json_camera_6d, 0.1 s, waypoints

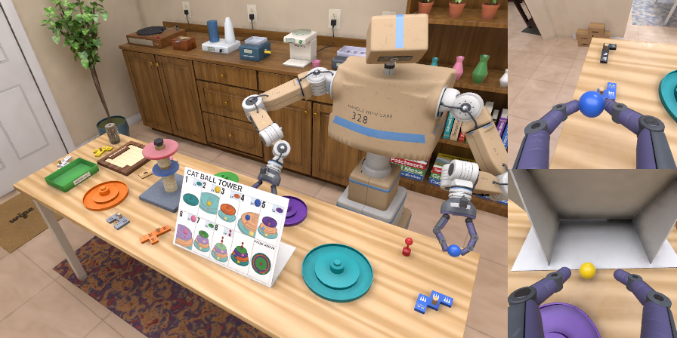R 15 140 1363, -39 91 -14, -82 -27 50, 58, tips 0 -37 146, 0 37 146. L 581 232 1046, -23 95 -20, -93 -15 34, 29, tips 0 22 145, 0 -23 146. Base. Camera 1754, -8 -81 -58
{"right": {"position": [0.015, 0.140, 1.363], "rotation": [-0.419, -0.310, -0.853, -0.820, -0.274, 0.502], "gripper": 0.058, "thumb": [0.000, -0.037, 0.146], "index": [0.000, 0.037, 0.146]}, "left": {"position": [0.581, 0.232, 1.046], "rotation": [-0.293, -0.262, -0.919, -0.929, -0.149, 0.339], "gripper": 0.029, "thumb": [0.000, 0.022, 0.145], "index": [0.000, -0.023, 0.146]}, "base": [0.000, 0.000, 0.000]}

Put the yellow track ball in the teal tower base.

{"right": {"position": [0.019, 0.158, 1.367], "rotation": [-0.419, -0.308, -0.854, -0.821, -0.274, 0.502], "gripper": 0.048, "thumb": [0.000, -0.032, 0.145], "index": [0.000, 0.028, 0.145]}, "left": {"position": [0.582, 0.232, 1.045], "rotation": [-0.299, -0.257, -0.919, -0.927, -0.149, 0.343], "gripper": 0.014, "thumb": [0.000, -0.006, 0.132], "index": [0.000, 0.019, 0.122]}, "base": [0.000, 0.000, 0.000]}
